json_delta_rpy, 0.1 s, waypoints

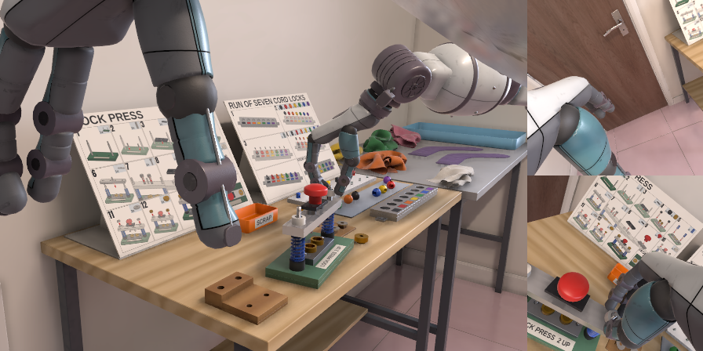R 712 -264 135, 0 0 -100, 100 1 0, 14, tips 22 41 153, 34 75 155, 9 75 155. L 598 428 306, 0 0 -100, -100 0 0, 119, tips 22 14 152, 30 -130 154, 6 -130 154. Base. Camera 396 625 387, 45 -86 -24, -88 -47 2

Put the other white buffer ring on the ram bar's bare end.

{"right": {"position": {"x": 0.2, "y": 0.2, "z": -10.9}, "rotation": {"roll": 0.0, "pitch": -0.2, "yaw": 0.1}, "grip": 0.01, "thumb": {"thumb_x": 0.2, "thumb_y": 8.0, "thumb_z": -2.0}, "index": {"index_x": -0.8, "index_y": -3.9, "index_z": -1.1}, "middle": {"middle_x": -0.2, "middle_y": -4.3, "middle_z": -1.5}}, "left": {"position": {"x": -0.7, "y": -0.2, "z": 0.2}}, "base": {"forward": 0.0, "left": -0.1, "turn_left": 0.0}}
